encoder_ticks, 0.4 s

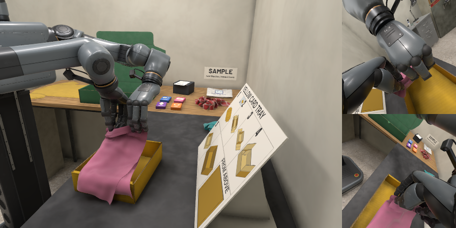R joints 74 39 -62 91 99 -75 -40, 554 17 154, 3 -17 -98, -22 96 -18, 0, tips 16 39 123, 24 54 125, 6 55 125, -13 49 121. L joints 60 48 -50 89 100 -57 -34, 632 42 161, 4 -17 -98, -23 96 -18, 0, tips 16 -37 125, 24 -53 126, 6 -52 126, -13 -47 121. Torso joints 635. Base. Camera 1047 -450 444, -48 80 -35, 85 52 1
2886,2491,1337,3087,3175,1199,1596,0,16,39,123,24,54,125,6,55,125,-13,49,121,2733,2593,1476,3065,3181,1394,1659,0,16,-37,125,24,-53,126,6,-52,126,-13,-47,121,635,0,0,2048

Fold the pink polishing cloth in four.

2899,2465,1310,3076,3168,1224,1611,0,18,48,120,23,47,122,6,52,123,-13,49,121,2709,2617,1488,3076,3195,1390,1634,0,18,-55,119,23,-42,122,6,-45,123,-13,-47,121,634,0,0,2048
